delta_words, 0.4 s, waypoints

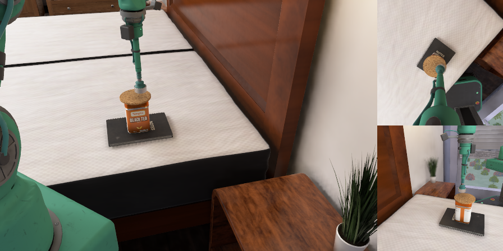R -150 458 909, 1 100 -1, 86 -1 -51, 0. Camera 674, 0 55 83, 100 0 0

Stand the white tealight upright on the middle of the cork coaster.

R left 21 down 26 away 10 tipaway 0
